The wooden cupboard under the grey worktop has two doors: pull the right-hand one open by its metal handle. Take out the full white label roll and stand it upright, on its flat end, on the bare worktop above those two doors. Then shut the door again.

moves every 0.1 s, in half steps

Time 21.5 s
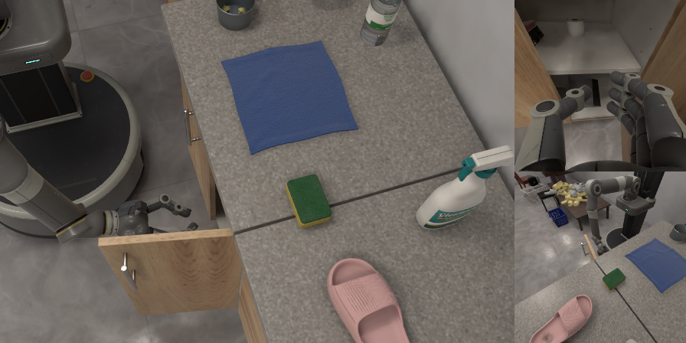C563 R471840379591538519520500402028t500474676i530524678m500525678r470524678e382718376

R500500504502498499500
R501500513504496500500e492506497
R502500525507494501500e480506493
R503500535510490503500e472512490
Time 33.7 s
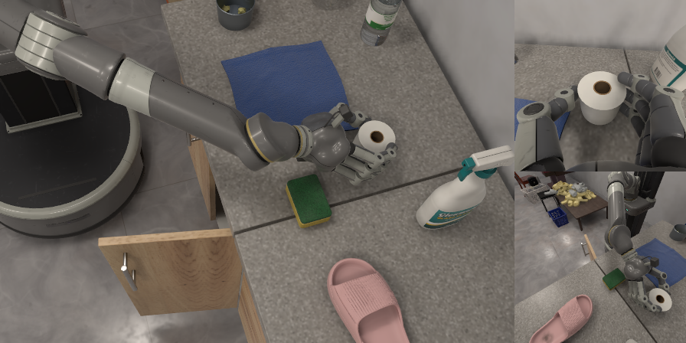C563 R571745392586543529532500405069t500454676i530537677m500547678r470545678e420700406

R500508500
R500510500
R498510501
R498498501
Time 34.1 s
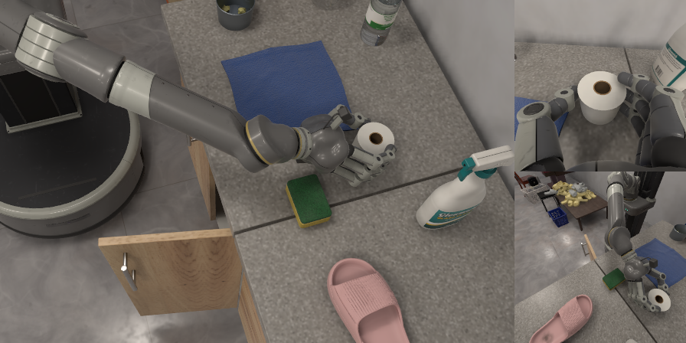C563 R571747392586542529532500405069t500454676i530537677m500547678r470545678e420701406

R500498500
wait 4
Rt500518497m500484498r500486498
Rt500508499i500499500m500493499r500494499
Rt500499500i500501500m500501500r500501500
Rt500498500i500502500m500502500r500502500
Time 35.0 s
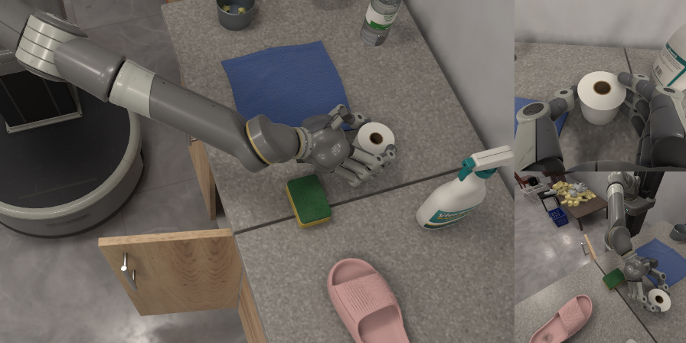C563 R571747392586542529532500405070t500454676i530537677m500547678r470546678e420701406

Rt500497500i500504500m500503500r500503500
Rt500497500i500505500m500504500r500504500
Rt500491500i500517501m500509500r500509500
Rt500488500i500521501m500509500r500509500
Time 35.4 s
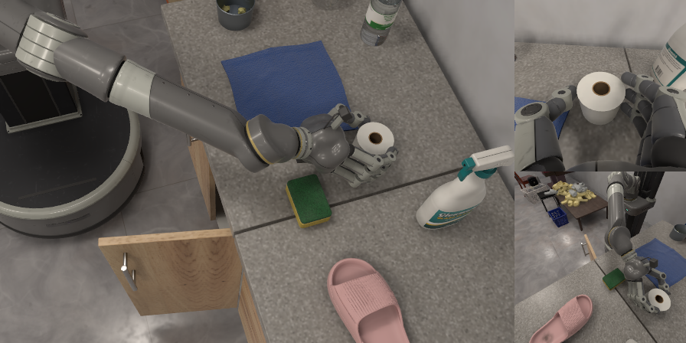C563 R571747392586542529532500405083t500448676i530546678m500554679r470552678e420700406

Rt500491500i500515501m500505500
Rr500503500
Ri500501500
R488492496
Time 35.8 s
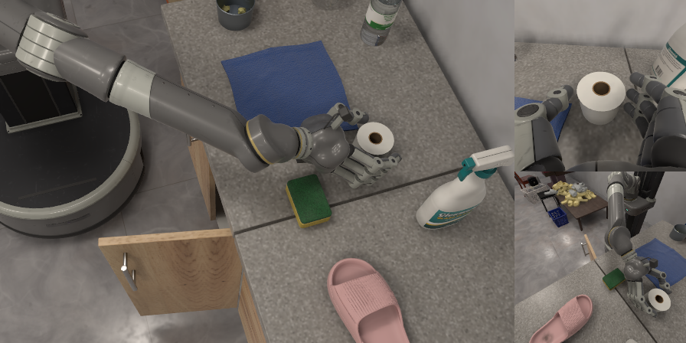C563 R570747392586543529532500405093t500441676i530557678m500557679r470557678e420701406

R473482491
R455468484
R439462477
R428460466499498503500
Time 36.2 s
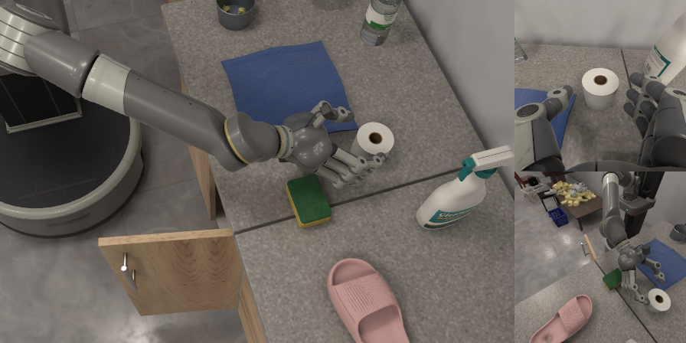C563 R561741388586542528531500405093t500441676i530557678m500557679r470557678e411692402

R426466454497496508500
R426476444494494513500
R426488435491494516500
R427494430492496518500
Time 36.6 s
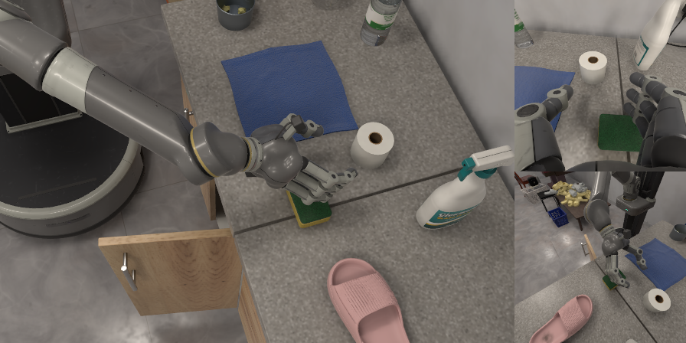C563 R545736376582550528534498406093t500441676i530557678m500557679r470557678e401683400

R428498428492496518500
R428502428493496516500
R428508428495496515500
R427512426494496513500
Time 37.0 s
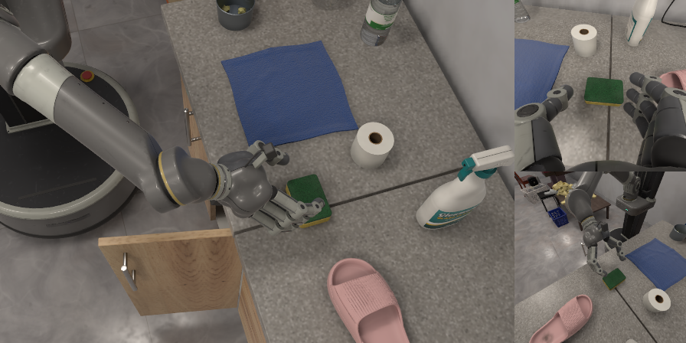C563 R528736361575561527536498407093t500441676i530557678m500557679r470557678e397681399

R428514428494496511500
R428518428496498510500
R430524429497498510500
R431530431499496507500
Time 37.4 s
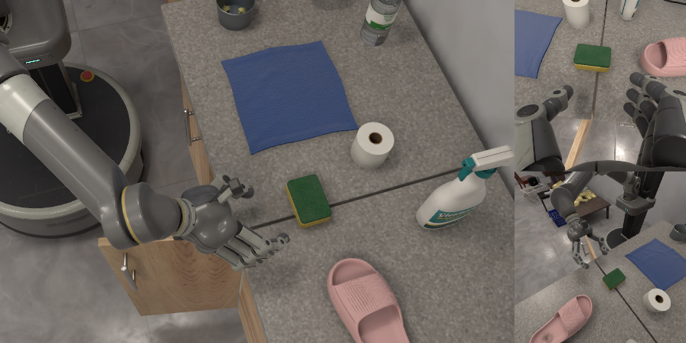C563 R510741343569567527538497408093t500441676i530557678m500557679r470557678e393684394

R432536432498496505500
R433542434498498505500
R437548439497498503500
R436556444499496503500
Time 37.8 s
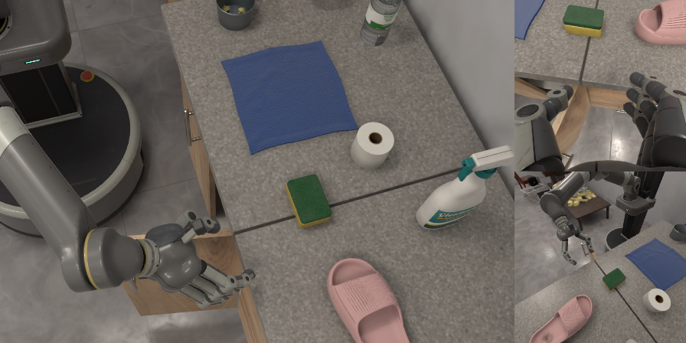C563 R495751329566570527541497409093t500441676i530557678m500557679r470557678e388691388

R438562447499496503500
R439568456501496502500
R440572464501494502500
R445570477501492502500
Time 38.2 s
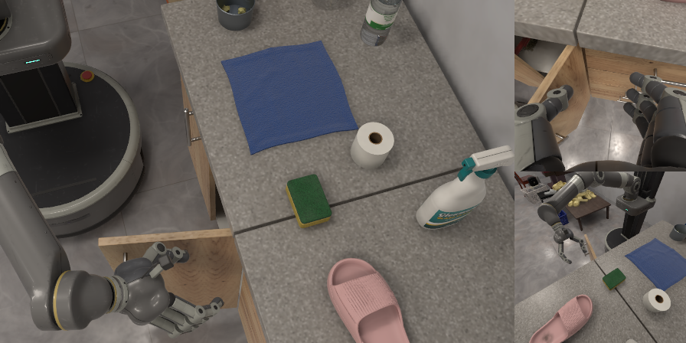C563 R481767319564571530545497411093t500441676i530557678m500557679r470557678e384702381

R454562488503492501500
R464548495503494503500
R473536498503494503500
R486520502
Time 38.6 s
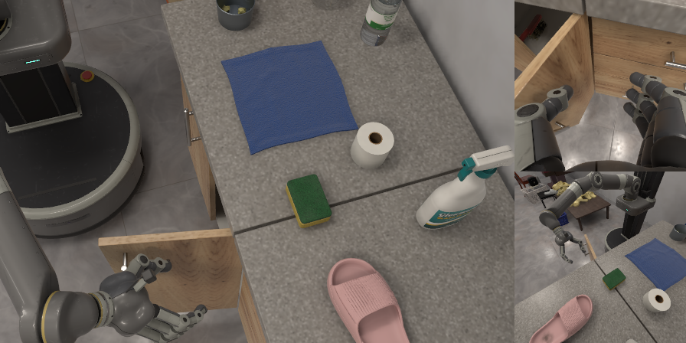C563 R474777319562570535549500413093t500441676i530557678m500557679r470557678e382709378

R494508502
R498500501
R500500500
hold
R498500512
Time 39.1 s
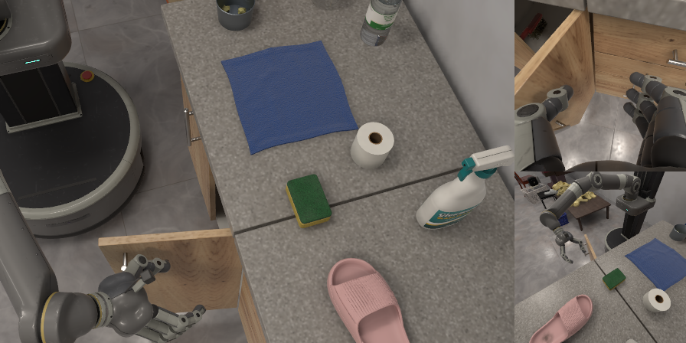C563 R474777319562571535549500413093t500441676i530557678m500557679r470557678e381709378

R496500527
R494498539500504500500
R491498542500508500500
R486498546500512500500
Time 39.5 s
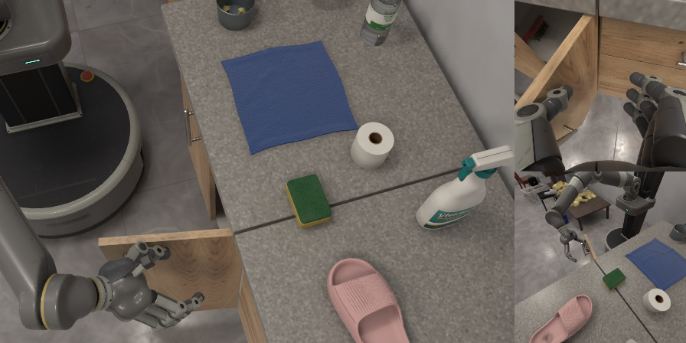C563 R473777326563571533546500411092t500442676i530557678m500557679r470557678e375697380

R485498553500516500500
R489502558500518500500
R491508558501520502500t500497500
R494518556501520502500
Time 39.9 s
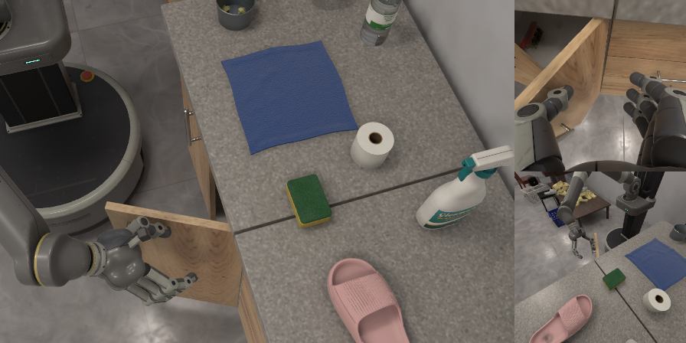C563 R470778338567571523533500406092t500442676i530557678m500557679r470557678e367681387

R498526555500520500500
R504530552500520500500
R508530553500518500500t500499500
R513528553500518500500
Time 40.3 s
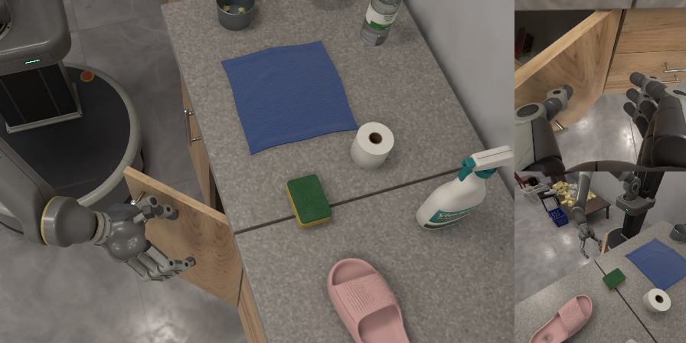C563 R471785350570571513518500402093t500441676i530557678m500557679r470557678e363675391

R517528553500520500500
R520526550500520500500
R523524547500520500500
R523522542500518500500
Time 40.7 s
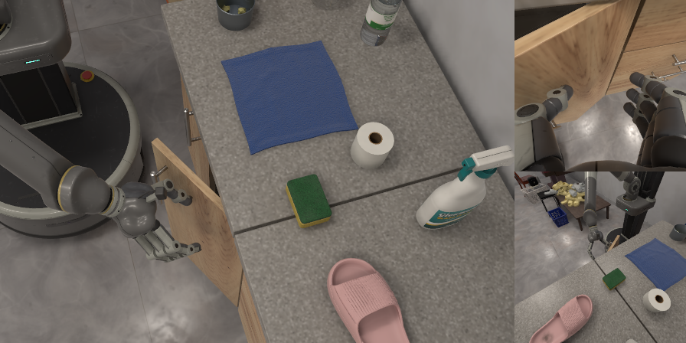C563 R476791361571571502503500400093t500441676i530557678m500557679r470557678e361675391

R524518538500516500500
R522514528500514500500
R520510524500512500500
R519508520500510500500
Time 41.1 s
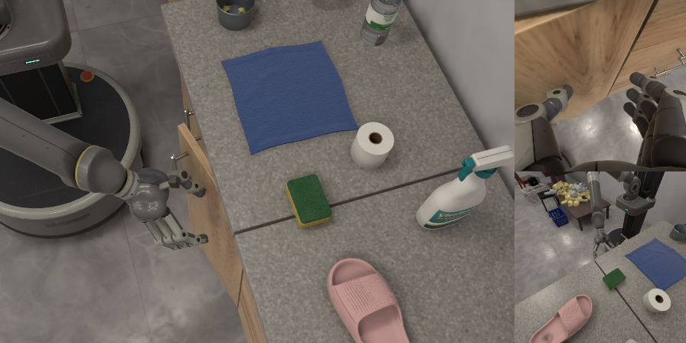C563 R480794367570571494492500400093t500441676i530557678m500557679r470557678e360679388

R517506517500510500500
R513506512500508500500
R512504513500506500500
R513502510500506500500
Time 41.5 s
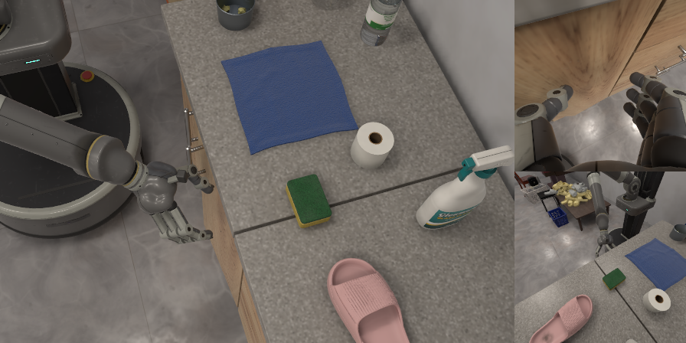C563 R484795370570571490485500401093t500441676i530557678m500557679r470557678e360683385

R513502510499506498500
R510502509499506498500
R509502507500506500500
R509502507
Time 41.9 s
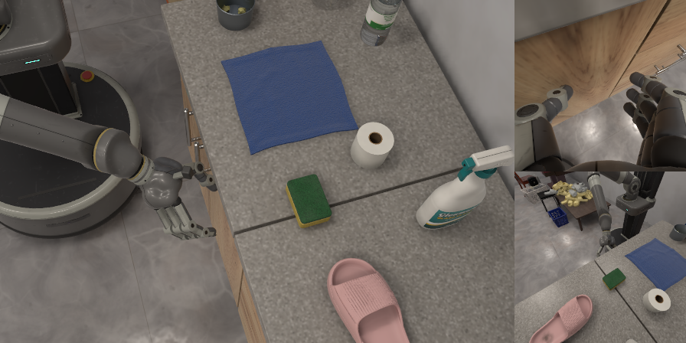C563 R486796372569571486481500402093t500440676i530557678m500557679r470557678e361686383

R509500507500504500500
R506500504
Rt500500501
Rt500499500
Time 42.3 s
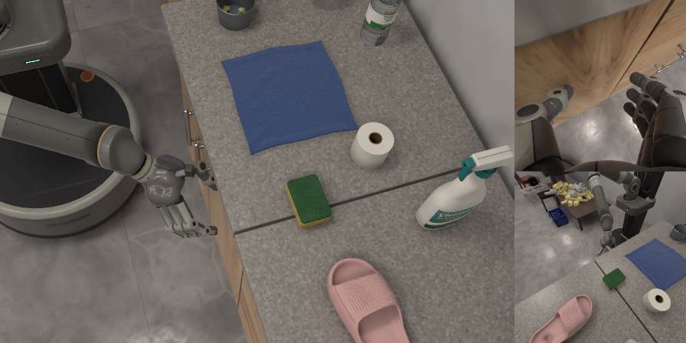C563 R487796373569571486480500402092t500442676i530557678m500557679r470557678e361686383

R504500500t500499500
hold
R489494494
R467488487
R443482482
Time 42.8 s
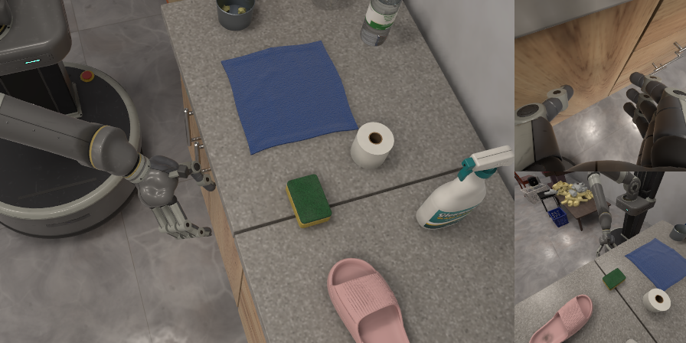C563 R484795372569571485479500402093t500441676i530557678m500557679r470557678e358685384

R432478476
R432478476
R440480479
R452486483
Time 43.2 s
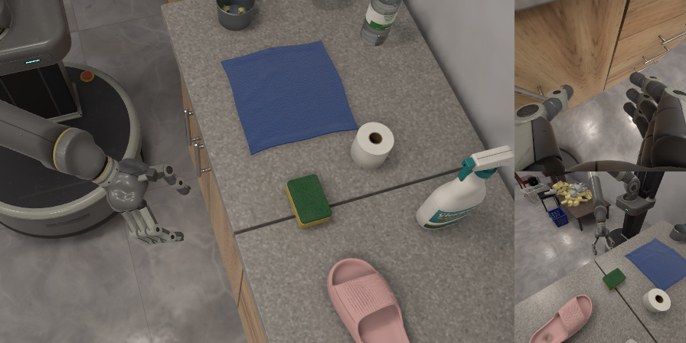C563 R468790366569571485479500402093t500441676i530557678m500557679r470557678e346678388

R465490488
R480494493
R492498497
hold
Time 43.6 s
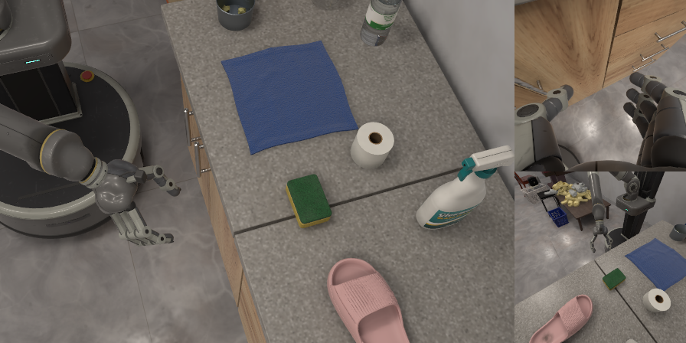C563 R464789365569571485479500402093t500441676i530557678m500557679r470557678e343675390

R500500500
hold
hold
hold
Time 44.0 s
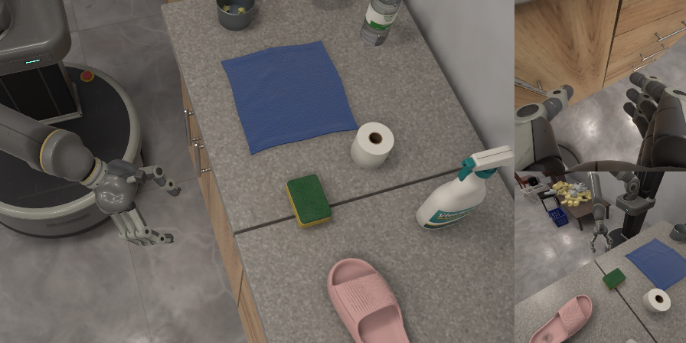C563 R464789365569571485479500402093t500441676i530557678m500557679r470557678e343675391

hold
hold
hold
hold
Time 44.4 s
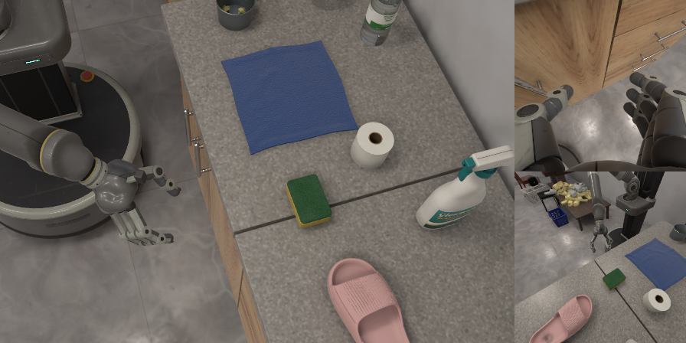C563 R464789365569571485479500402093t500441676i530557678m500557679r470557678e343675391

done
